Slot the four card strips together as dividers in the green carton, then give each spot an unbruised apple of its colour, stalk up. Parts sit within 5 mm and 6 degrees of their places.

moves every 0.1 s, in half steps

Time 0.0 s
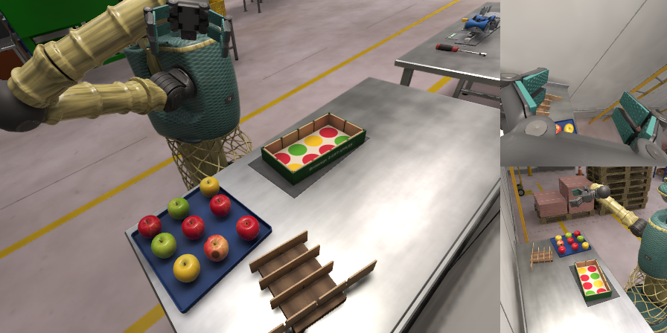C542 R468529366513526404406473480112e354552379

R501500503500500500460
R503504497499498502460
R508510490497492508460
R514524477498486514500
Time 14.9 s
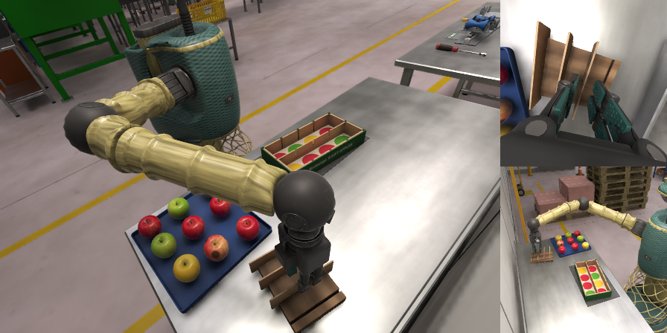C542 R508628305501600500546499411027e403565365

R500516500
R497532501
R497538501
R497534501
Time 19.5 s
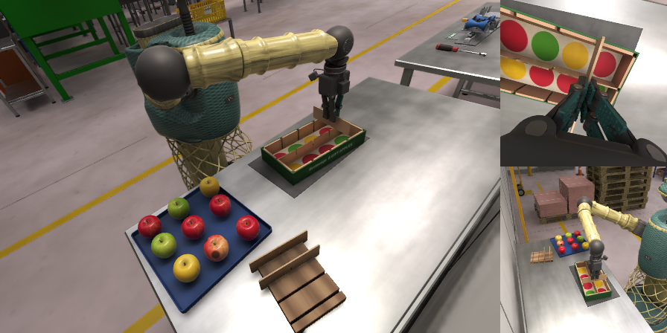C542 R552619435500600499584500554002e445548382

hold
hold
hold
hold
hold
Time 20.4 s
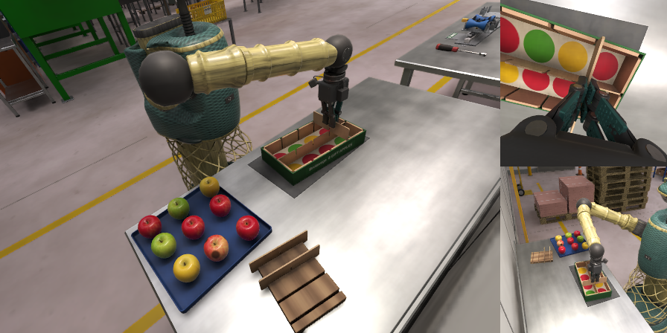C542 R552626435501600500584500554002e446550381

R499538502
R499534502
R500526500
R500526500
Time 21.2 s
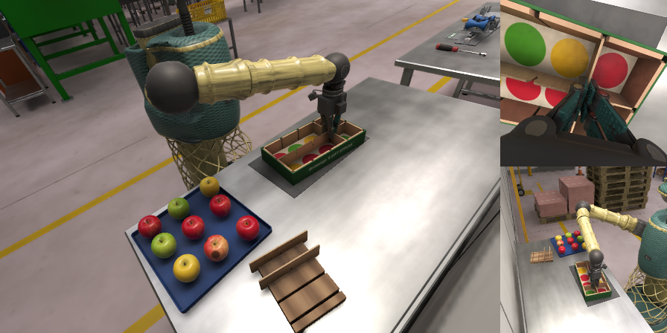C542 R552637435501600500584500554002e448555380

hold
R500510500500500500521
hold
hold
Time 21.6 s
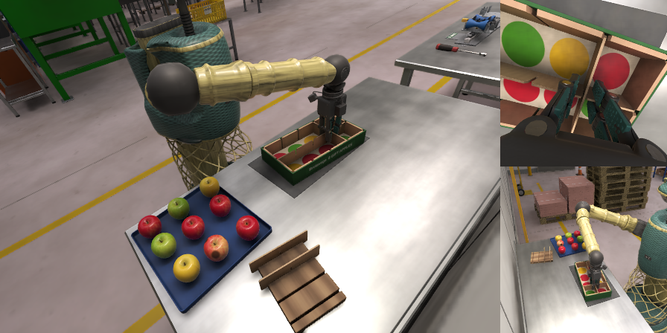C542 R552639435500600500584500554027e448556380

hold
R499494502
R501480503
R501462498
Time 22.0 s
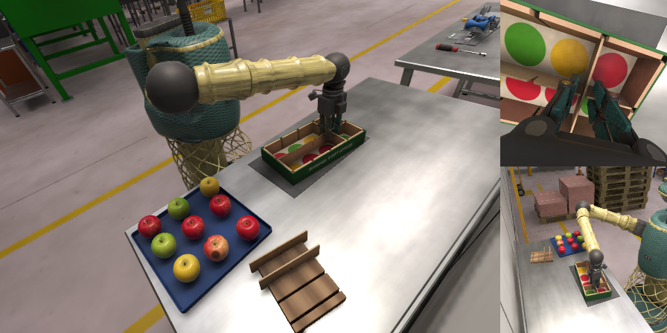C542 R552636435501600500584499554027e448555380

R494438485500508500500
R485428470500516500500
R476438444500526500500
R467456420499536502500
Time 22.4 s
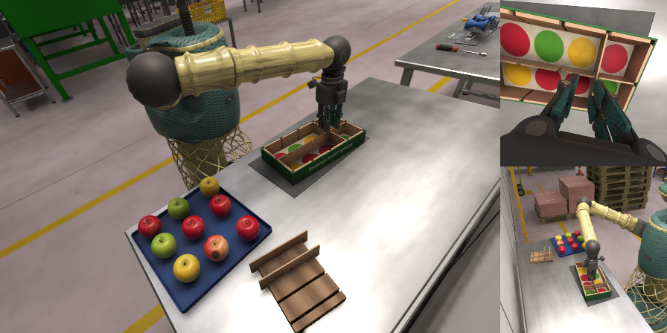C542 R548622426501600500592499540027e440549379

R462474405500538500500
R458486404500538500500
R460494405500538500500
R460500403499538502500
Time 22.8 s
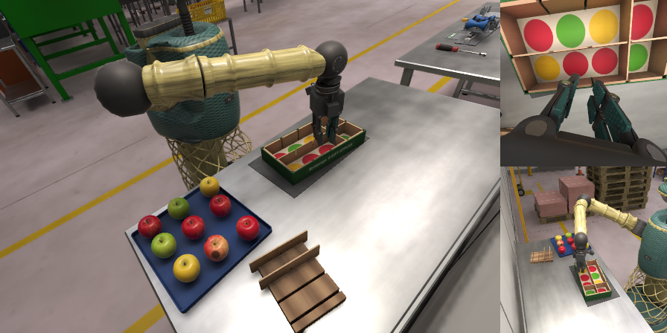C542 R540619405501600500599499512027e425550374

R460500403499538502500
R460500405500538500500
R460498405498538499500e446518484
R460500405497536501500
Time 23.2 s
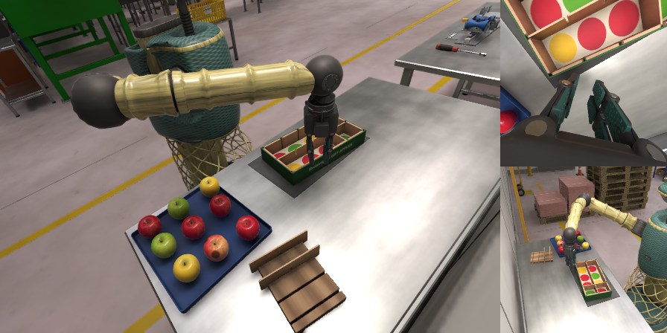C542 R531619383501600500599499483027e412553371

R460502403499538502500
R460500403500538500500
R460498405498538499500
R459498407497538501500
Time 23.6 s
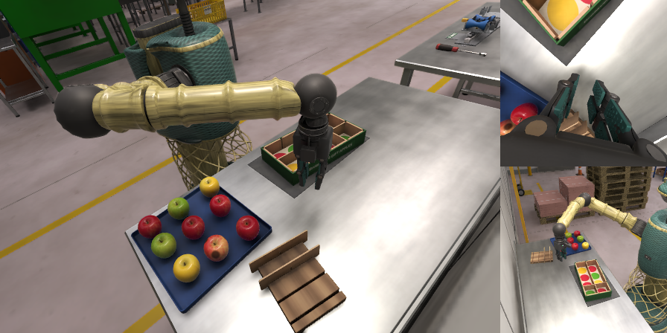C542 R522619362501600500590499455027e402556369

R460500405497538501500
R460500403498538499500
R460500403500538500500
R460500405500536500500
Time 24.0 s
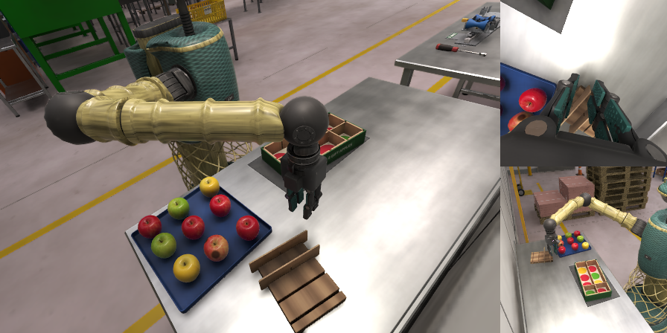C542 R513619340501600501573500432027e396558368

R460504405497536501500
R461510407497538501500
R466520413498536499500
R469530427498530499500
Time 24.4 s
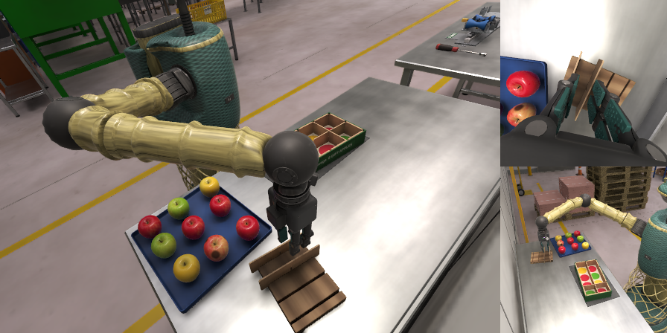C542 R504623320501600500552500415027e393561367

R480532453497520501500
R492528479
R499518496
hold
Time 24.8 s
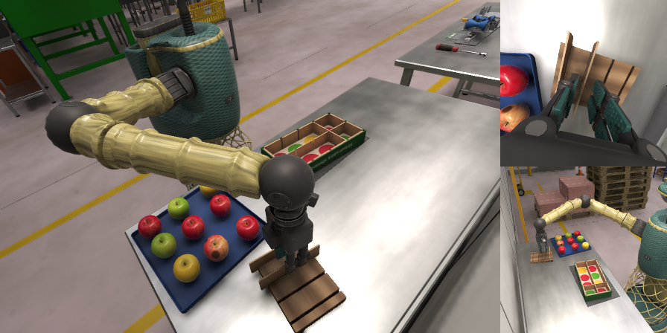C542 R502628315500600500547500411027e393564366

R499500502
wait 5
R501498503
hold
hold
hold
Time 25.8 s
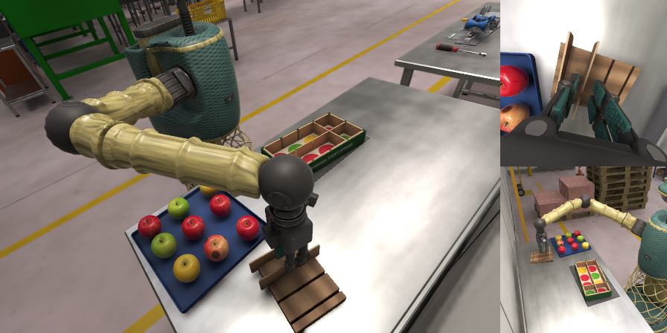C542 R502628315500600499547499412027e393564366

R501512503
R501526504
R499532502
R499528502
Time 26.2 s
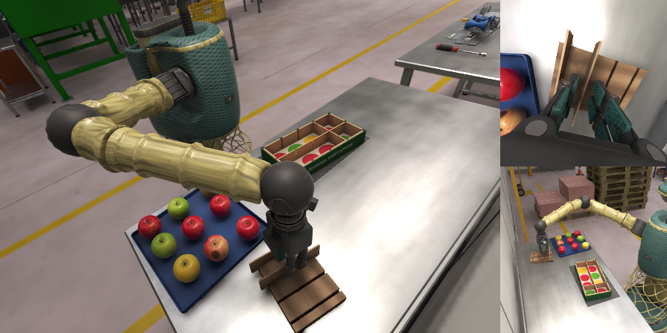C542 R502633315500600499547499412027e393565365

R499516502
hold
R501498503
R501498503500500500473
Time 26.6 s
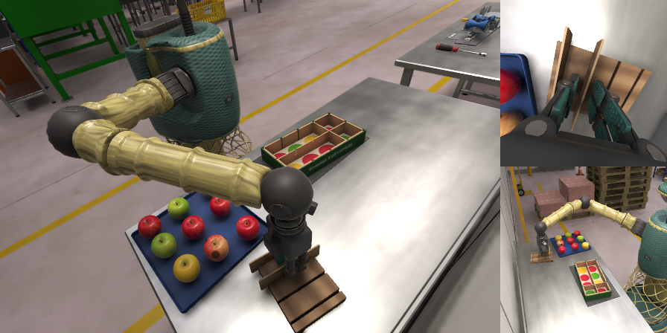C542 R502635316500600499547499412027e393566365

hold
hold
hold
hold
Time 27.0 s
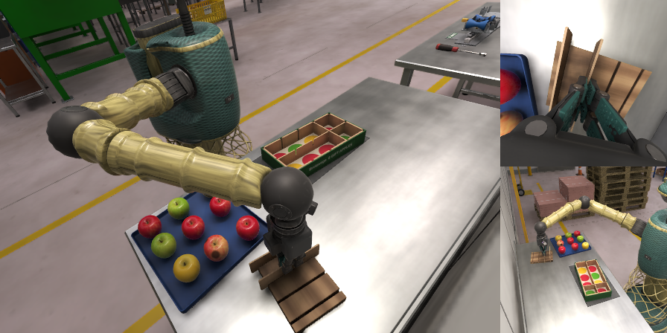C542 R502635316500600499547499412002e393566365

hold
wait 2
R499482502
R499462502
R503436505
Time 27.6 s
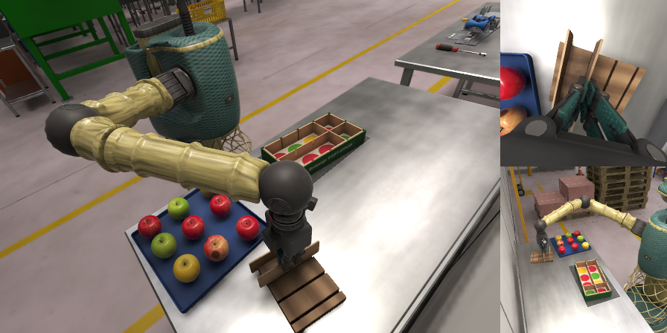C542 R502630316500600499547499412002e393565366

R505420510500498500500
R510424533500484500500
R517442556500470500500e496486505
R522462573500466500500
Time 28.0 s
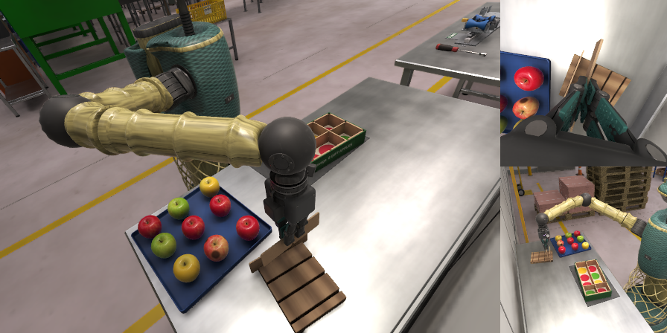C542 R505615324501600499560499420002e392560367

R526478582502464501500
R527488585502464501500
R527492585500464500500
R526496587500464500500
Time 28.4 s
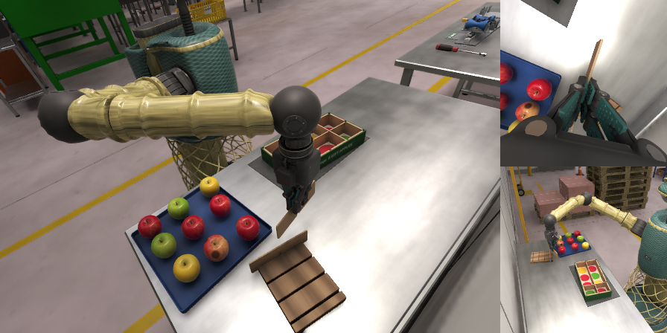C542 R511613343501600499579499439002e392558368

R526498587502462501500
R526500587502462501500
R527500585502464501500
R526500587502464501500
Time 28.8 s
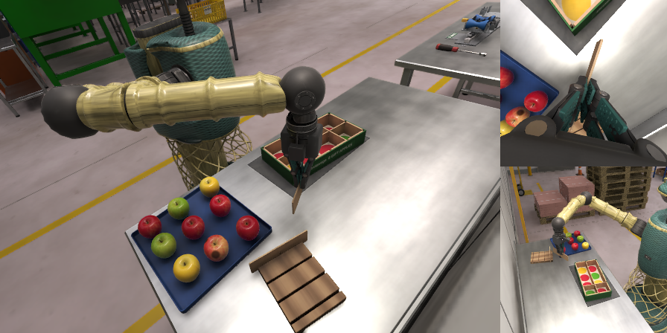C542 R516613361500600499593499463002e395555369

R526500587500464500500
R527500585500464500500
R527498585502464501500
R528498587502464501500
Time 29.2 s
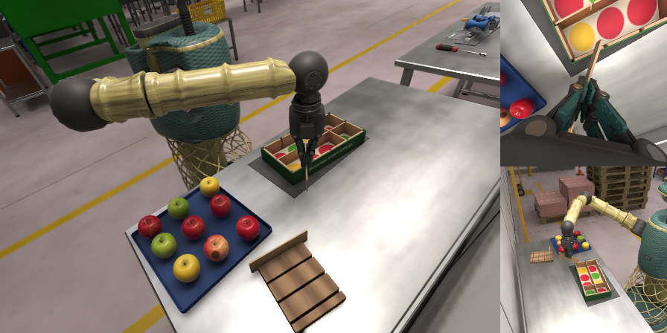C542 R522613380500600499599500490002e401553370

R526498587500464500500
R527498585501464498500
R527498585503464499500
R526500587502464501500e542496506
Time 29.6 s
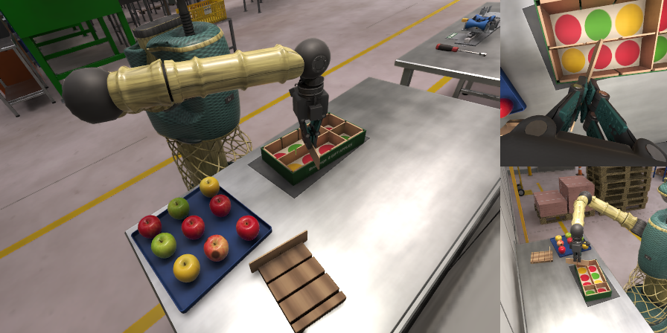C542 R527613396501600499599499514002e409550372

R526502587500464500500
R527506585500464500500
R527508583502464501500
R523516577502466501500
